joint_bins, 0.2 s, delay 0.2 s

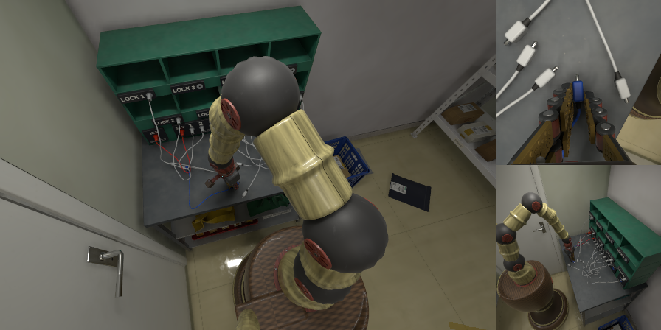R joints -22 12 40 109 -24 20 108, 445 131 824, 6 -12 -99, -90 -44 0, 15. Torso joints 223. Base. Camera 41 177 1697, 48 -13 -87, -26 -97 0

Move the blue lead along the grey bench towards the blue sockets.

128 128 127 128 129 129 127 50 128 128 128 128
